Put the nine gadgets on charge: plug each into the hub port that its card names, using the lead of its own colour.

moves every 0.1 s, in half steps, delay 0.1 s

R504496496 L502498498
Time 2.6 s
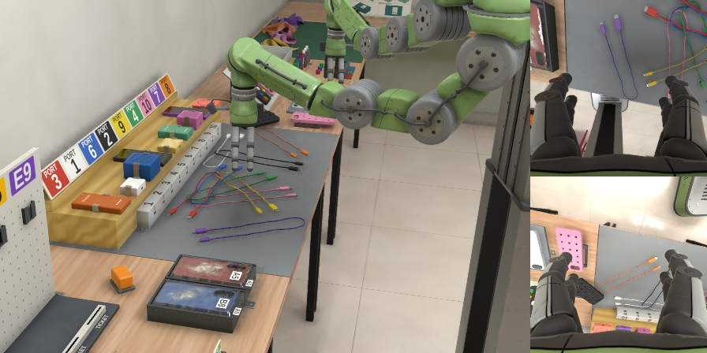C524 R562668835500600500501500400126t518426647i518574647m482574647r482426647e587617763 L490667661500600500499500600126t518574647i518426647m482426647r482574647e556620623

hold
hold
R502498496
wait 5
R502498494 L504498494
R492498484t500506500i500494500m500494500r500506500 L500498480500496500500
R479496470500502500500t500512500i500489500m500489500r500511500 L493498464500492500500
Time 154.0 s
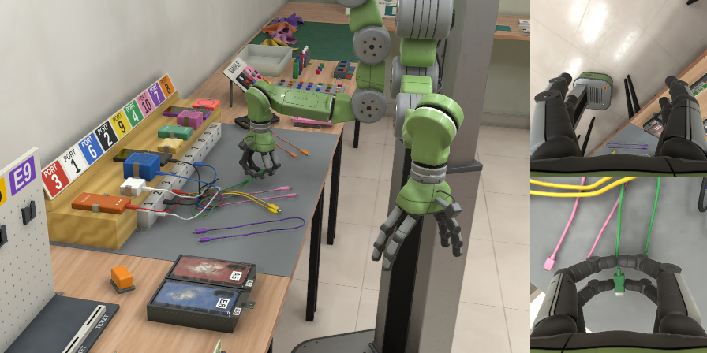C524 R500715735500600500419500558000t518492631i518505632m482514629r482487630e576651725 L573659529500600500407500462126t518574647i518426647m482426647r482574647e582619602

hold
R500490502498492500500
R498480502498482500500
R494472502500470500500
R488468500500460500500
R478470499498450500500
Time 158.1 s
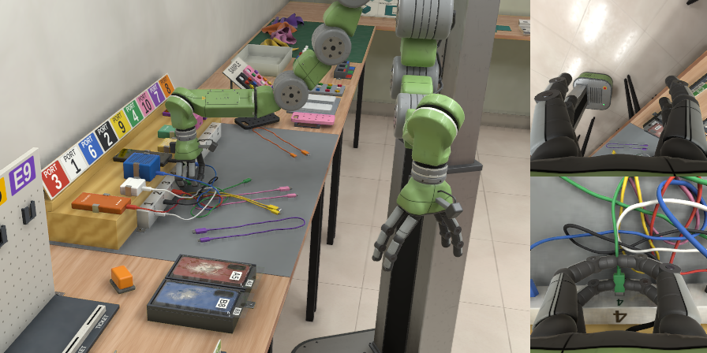C524 R451718723511599499478501402000t518492632i518505632m482514629r482487630e521644726 L573659529500600500407500462126t518574647i518426647m482426647r482574647e582619602

R476496507
R476494507t500522481
R482496506
R492496504
R498496502
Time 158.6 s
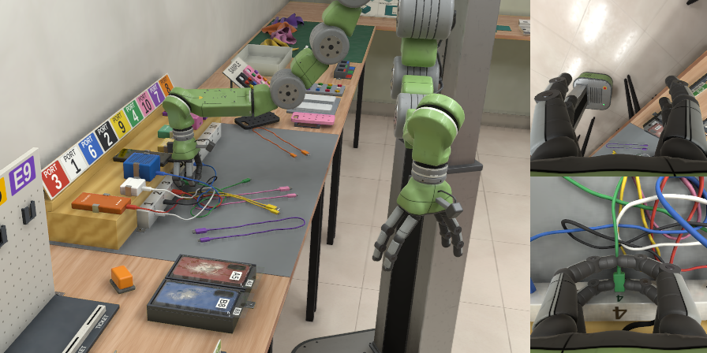C524 R449718723511599499479501402000t518492632i518505632m482514629r482487630e518643726 L573659529500600500407500462126t518574647i518426647m482426647r482574647e582619602

R498496502
hold
hold
hold
Rt500519483i500472474m500473481r500528479
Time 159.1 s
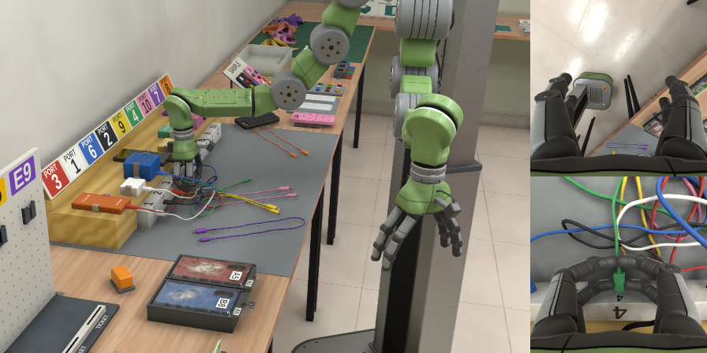C524 R450718723510599499479501402000t518492632i518505632m482514629r482487630e519644726 L573659529500600500407500462126t518574647i518426647m482426647r482574647e582619602

Rt500507491i500487487m500485491r500515490
Rt500492498i500508497m500501499r500498499
Rt500487500i500516499m500507501r500492501
Rt501486501i500519501m500508502r500490501
Rt501492501i500513502m500508502
Rt500498500i500505501m500506501r500497500
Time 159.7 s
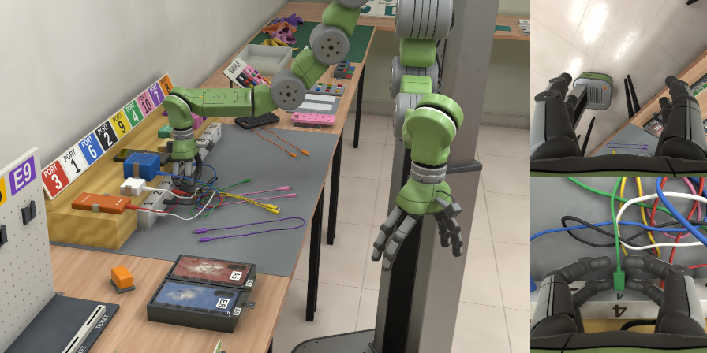C524 R449717723510599499479501402019t518481631i518517630m482519630r482482630e519643726 L573659529500600500407500462126t518574647i518426647m482426647r482574647e582619602

hold
R504490500i500499500r500501500
R508478500m500501500
R520462498m500499500
R534450495
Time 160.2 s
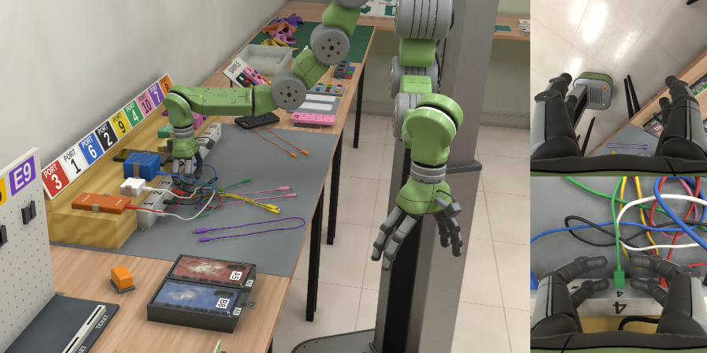C524 R450714723510599499479501402026t518479631i518521631m482524631r482479631e521644726 L573659529500600500407500462126t518574647i518426647m482426647r482574647e582619602

R552442493500506500500m500497500
R568440494500518500500
R572448502500534500500i500499500m500499500r500501500
R562462513502554500500t500504498i500494497m500494497r500506497
R551476523502568502500t500502500i500498500m500497500r500502500
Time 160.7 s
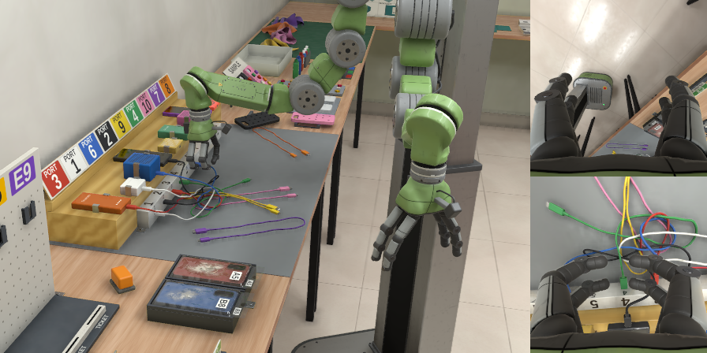C524 R463701722508600498467501406026t518479631i518521631m482522631r482479631e534647726 L573659529500600500407500462126t518574647i518426647m482426647r482574647e582619602

R543486527500572502500t500503499i500495498m500494498r500505498
R539492529500572502500t500507497i500489495m500489495r500510495
R537496529502570502500t500500501i500501501m500501501r500499501
R535498529504570502500
R535502527504570502500
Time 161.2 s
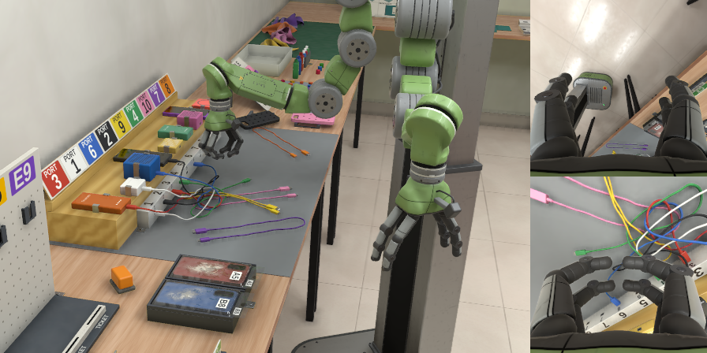C524 R474697728503600495418500443010t518485628i518512627m482512627r482488627e547650728 L572659529500600500407500462126t518574647i518426647m482426647r482574647e582619602

R535506525504570500500
R533510525504570500500
R533516525504570500500
R531522525504572500500
R527530521504570500500
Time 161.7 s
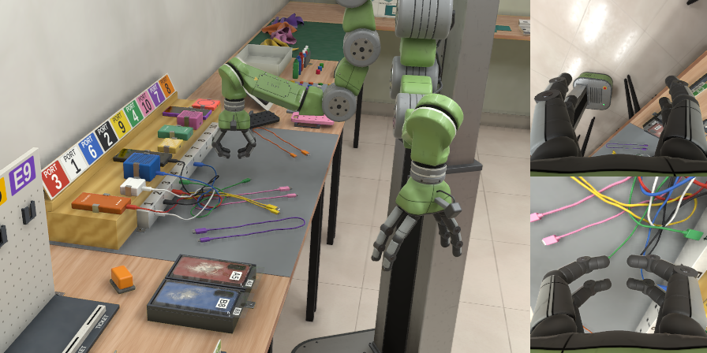C524 R482699734500600498400500503021t518482631i518519630m482519631r482481630e557652727 L573659529500600500407500462126t518574647i518426647m482426647r482574647e582619602

R520538518504566500500
R514542512502558500500
R510542508500550500500
R506538506500536500500
R502530504502520502500
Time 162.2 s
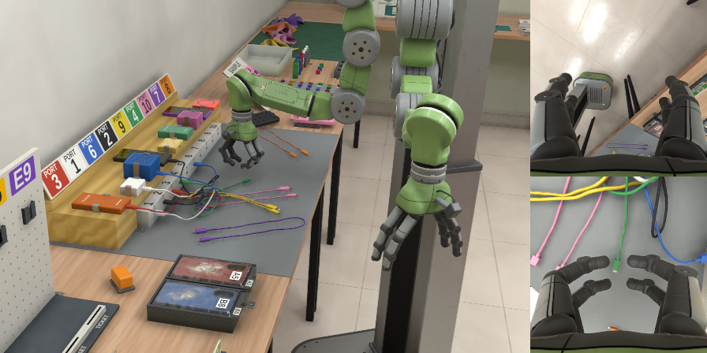C524 R487709738500600500417500555021t518482631i518519630m482519631r482481630e562653726 L573659529500600500407500462126t518574647i518426647m482426647r482574647e582619602

R502522502500508502500
hold
R502502502500500500500
hold
hold
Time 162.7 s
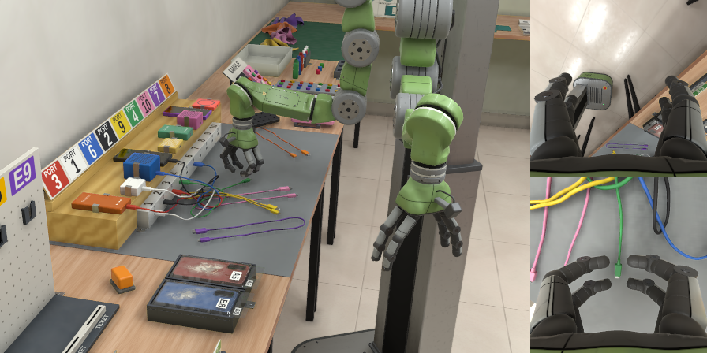C524 R487714738500600500422500563021t518482631i518519630m482519631r482481630e563653726 L573659529500600500407500462126t518574647i518426647m482426647r482574647e582619602

R502512500
R504526500
R504534500
R502534502
R500528502
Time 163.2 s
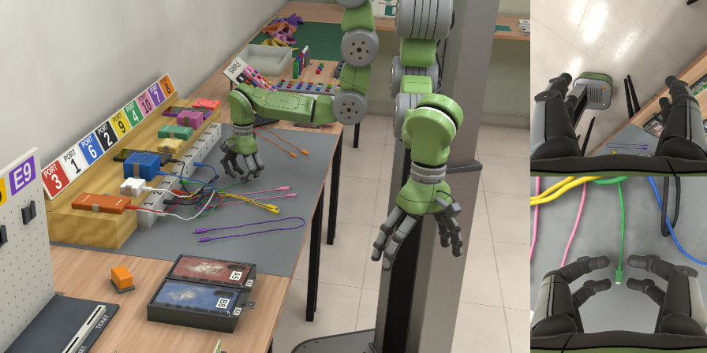C524 R487719738500600500422500563021t518482631i518519630m482519631r482481630e563654726 L573659529500600500407500462126t518574647i518426647m482426647r482574647e582619602

R500520502
R500512502
R502508502
hold
R502500502
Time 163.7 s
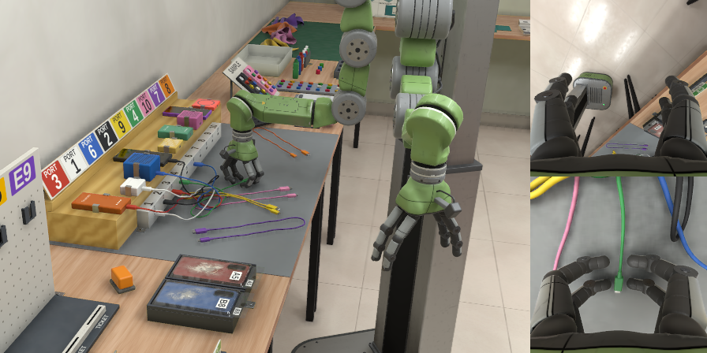C524 R487723738500600500422500563021t518482631i518519630m482519631r482481630e563654726 L573659529500600500407500462126t518574647i518426647m482426647r482574647e582619602

Rt500503500i500497500m500497500r500503500
Rt500505500i500495500m500495500r500505500
Rm500495500
Rt500504500i500495500m500495500r500505500
Rt500503500i500495500m500495500r500505500
Rt500503500i500495500m500495500r500505500
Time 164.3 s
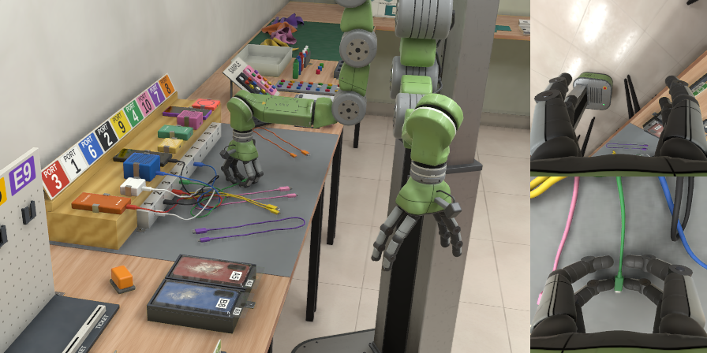C524 R487723738500600500422500563010t518487631i518513631m482513631r482487631e563654726 L573659529500600500407500462126t518574647i518426647m482426647r482574647e582619602

Rt500503500i500495500m500500499r500499500
Rt500504500i500495500m500500499
Rt500504500i500495500r500499499
Rt500504500i500495500
Rt500504500i500494500
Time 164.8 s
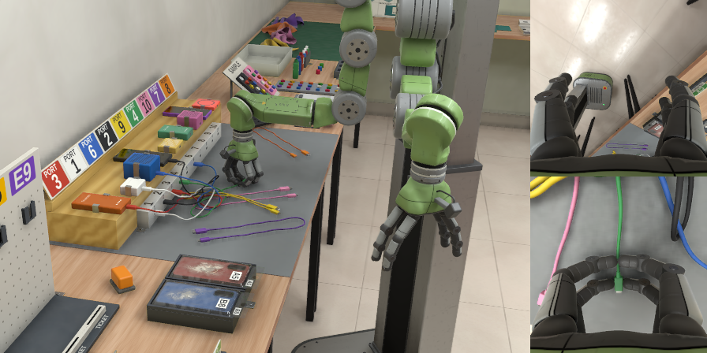C524 R487723738500600500422500563000t518492631i518507631m482513631r482486631e563654726 L573659529500600500407500462126t518574647i518426647m482426647r482574647e582619602

Rt500505499i500494499
Rt500504496i500493495m500494497r500506497
Rt500513490i500481485m500481489r500519489
Rt500520483i500471474m500472479r500528479
Rt500521482i500469471m500471476r500530476
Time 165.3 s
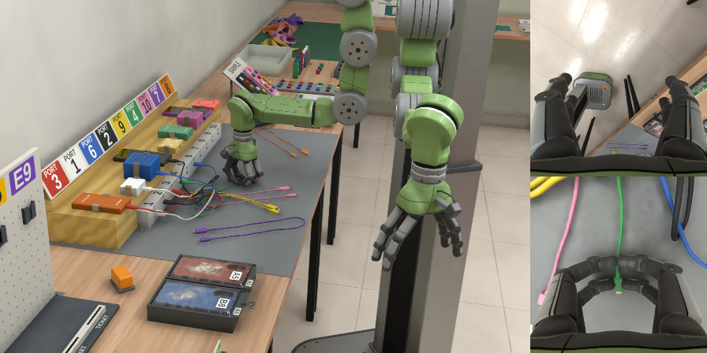C524 R487723738500600500422500563000t518493631i518506631m482511630r482487630e563654726 L573659529500600500407500462126t518574647i518426647m482426647r482574647e582619602

hold
R502492502
R502482502i500470472
R500472502
R500466500
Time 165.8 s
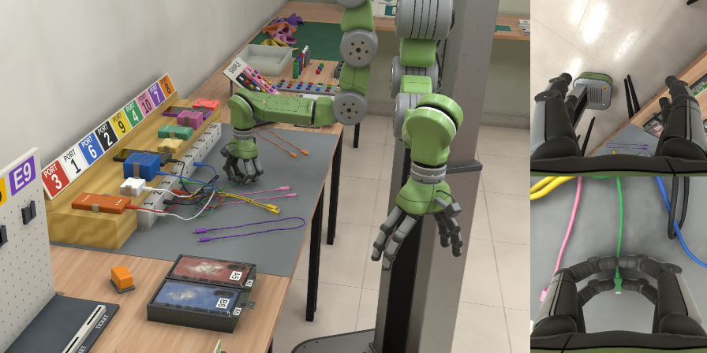C524 R487721738500600500422500563000t518493631i518506631m482511629r482487630e563654726 L573659529500600500407500462126t518574647i518426647m482426647r482574647e582619602

R500468500e498506500
R502474502
R502484502
hold
hold
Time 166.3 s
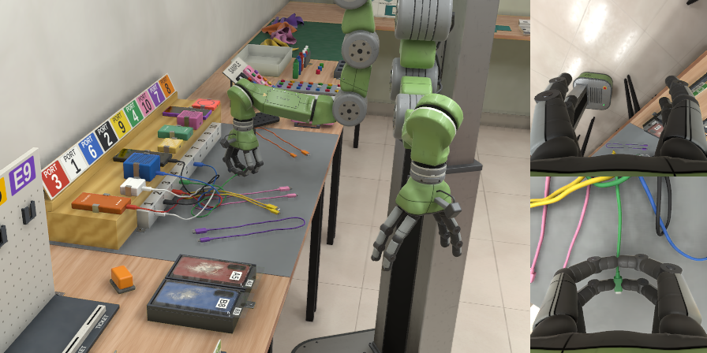C524 R487715738500600500422500563000t518493631i518506631m482511629r482487630e564654726 L573659529500600500407500462126t518574647i518426647m482426647r482574647e582619602

hold
hold
R500488502500490500500
R500476504500480500500
R500464508500470500500
R498460512498462500500
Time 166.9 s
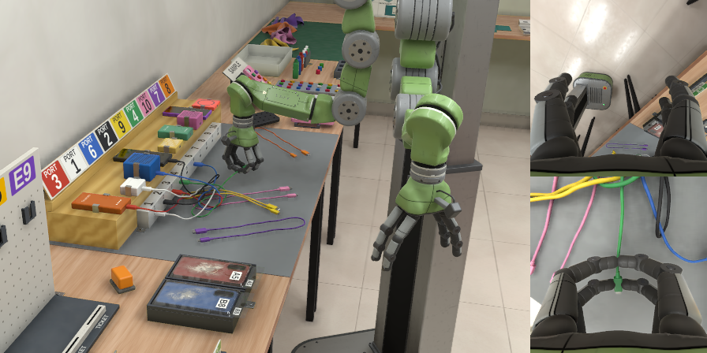C524 R487712739500600500417500555000t518493631i518506631m482511629r482487630e563654726 L573659529500600500407500462126t518574647i518426647m482426647r482574647e582619602

R495460522498450500500
R491462530500442498500
R489468536500436498500
R487474538498434500500
R487480540498432500500
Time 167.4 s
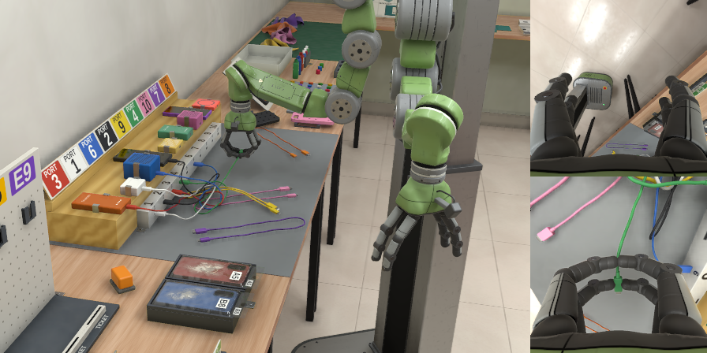C524 R484702746500600499400500504000t518493631i518506631m482511629r482487630e558653727 L573659529500600500407500462126t518574647i518426647m482426647r482574647e582619602

R487484540500432498500
R487486540500434498500
R487488542500434500500
R487492542500434500500
R487494544500432498500
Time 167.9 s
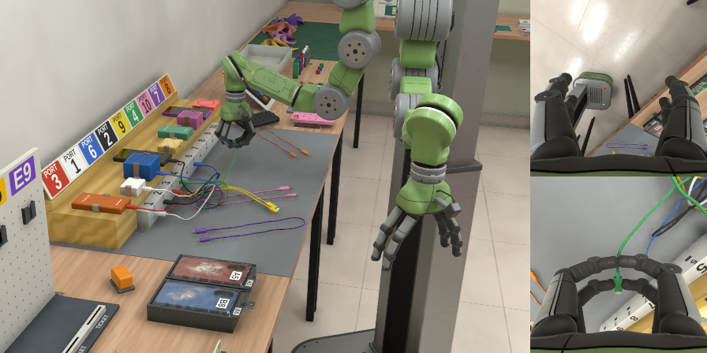C524 R481699755501600499412500452000t518493631i518506631m482511629r482487630e552652729 L573659529500600500407500462126t518574647i518426647m482426647r482574647e582619602

R487496544500434498500
R483498546500434500500
R475502545500434500500
R465502543500436498500
R449504541500444498500
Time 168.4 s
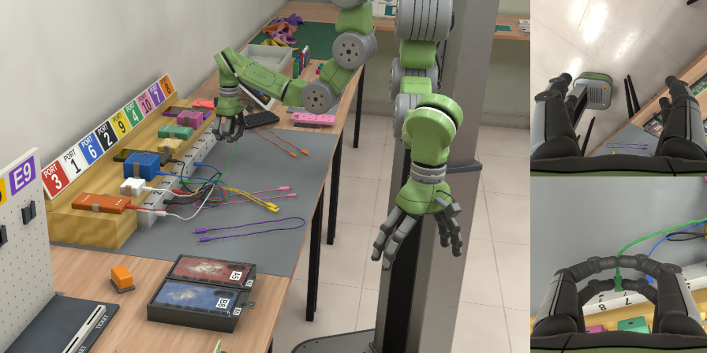C524 R476698767503600499454501411000t518493631i518506630m482511629r482487630e544649734 L573659529500600500407500462126t518574647i518426647m482426647r482574647e582619602

R437506537500456500500
R435506530500474502500
R442506521
R456504513
R472500509
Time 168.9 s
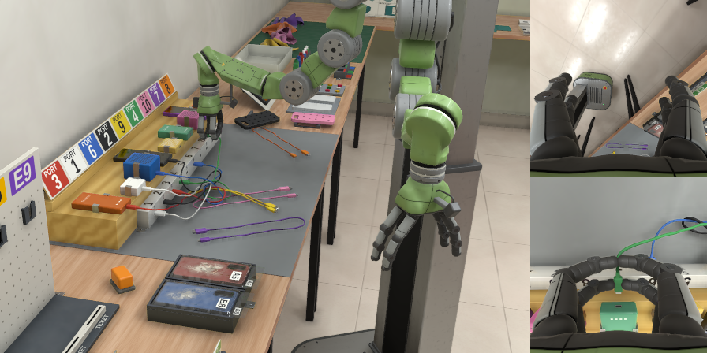C524 R460700774504600500479501402000t518493631i518505630m482511629r482487630e529645741 L572659529500600500407500462126t518574647i518426647m482426647r482574647e582619602

R486498504
hold
hold
hold
R496498502
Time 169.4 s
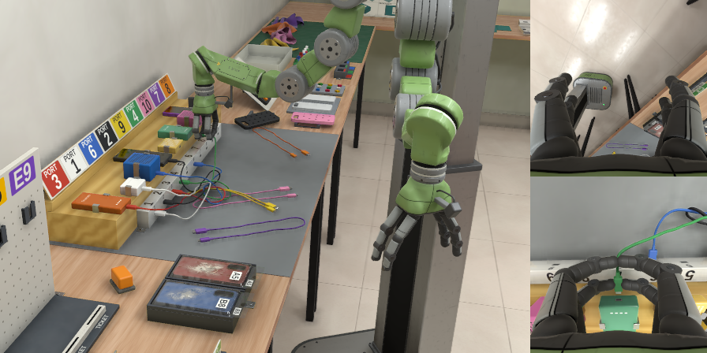C524 R458700775503600500479501402000t518493631i518505630m482511629r482487630e525644743 L573659529500600500407500462126t518574647i518426647m482426647r482574647e582619602

R490496504
R490496504
R492498502
R492500502
R490498504
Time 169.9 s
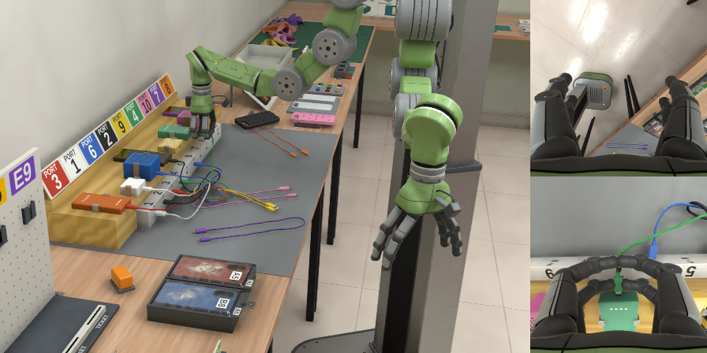C524 R455700775503600500479501402000t518493631i518505630m482511629r482487630e523643743 L573659529500600500407500462126t518574647i518426647m482426647r482574647e582619602

R490498504
R490498504
R486498504
R484496504
R480496506
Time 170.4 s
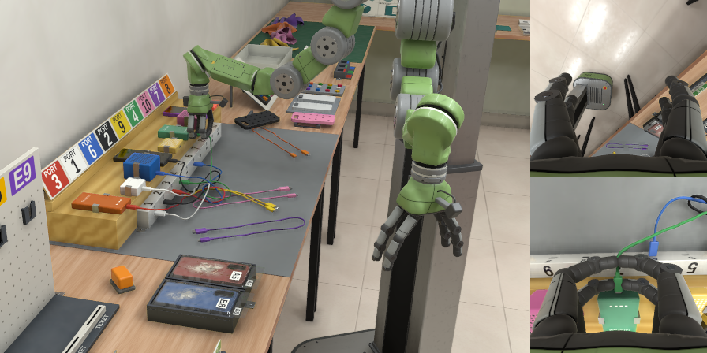C524 R453700776504600500479501402000t518493631i518505630m482511629r482487630e521642744 L573659529500600500407500462126t518574647i518426647m482426647r482574647e582619602

R478496507
hold
hold
R492496504
R496496504
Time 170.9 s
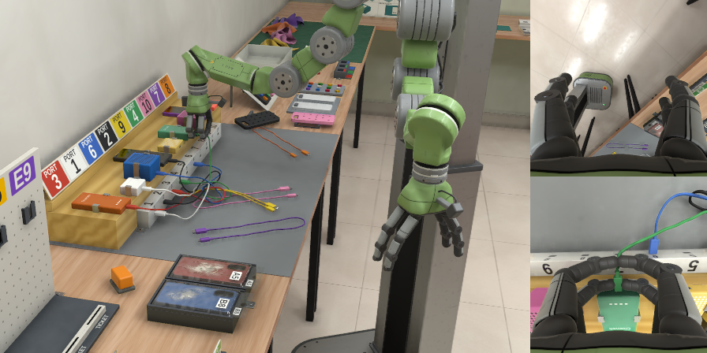C524 R452700776503600500479501402000t518493631i518505630m482511630r482487630e520641745 L573659529500600500407500462126t518574647i518426647m482426647r482574647e582619602

R498496502
hold
hold
hold
Rt501518485i500473477m500474480r500528479
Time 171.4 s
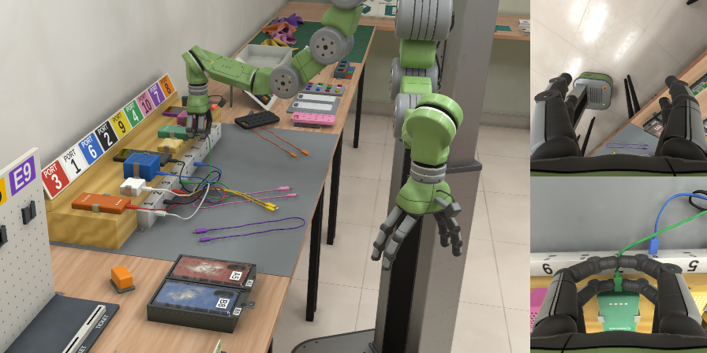C524 R453700776503600500479501402000t518493631i518505630m482511630r482487630e520641744 L573659529500600500407500462126t518574647i518426647m482426647r482574647e582619602

Rt501507492i500487488m500486490r500516489
Rt501493498i500506498m500502499r500500498
Rt500488500i500514500m500508501r500494500
Rt500487501i500515501m500510501r500493501
Rt500492502i500512502m500509502r500493502
Rt500498501i500504501m500504501r500497501
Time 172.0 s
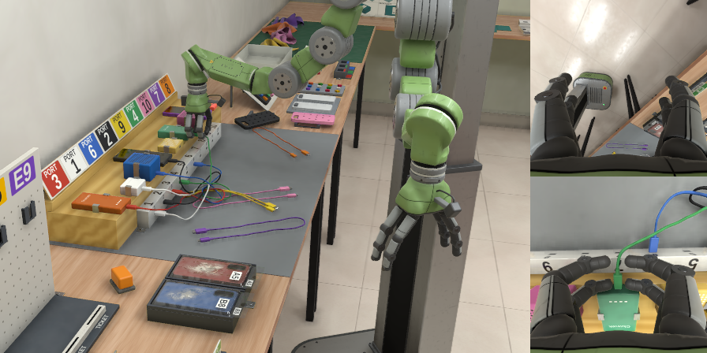C524 R452700776503600500479501402020t518481630i518518630m482518630r482482630e520641744 L572659529500600500407500462126t518574647i518426647m482426647r482574647e582619602

Rt500501500m500500501r500499500
R506492502i500499500m500499500r500501500
R512480500
R526470497r500501500
R544466493
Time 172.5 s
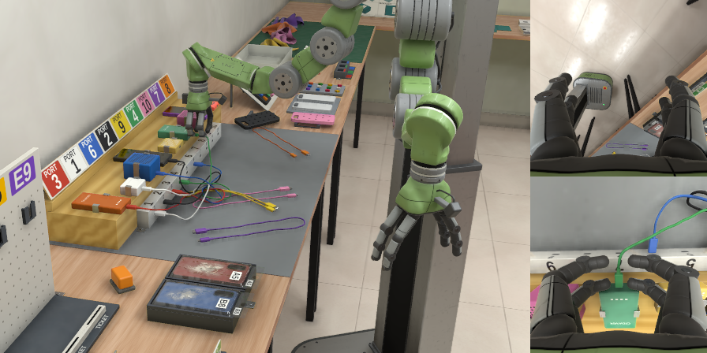C524 R453698776503600500479501402022t518481631i518520631m482519631r482480631e521641744 L573659529500600500407500462126t518574647i518426647m482426647r482574647e582619602

R566470486500498498500
R586480478500496496500
R589504466498490494500t500504500i500495500m500495500r500505500
R577536450498480492500
R553560437498470490500t500504500i500495500m500495500r500505500
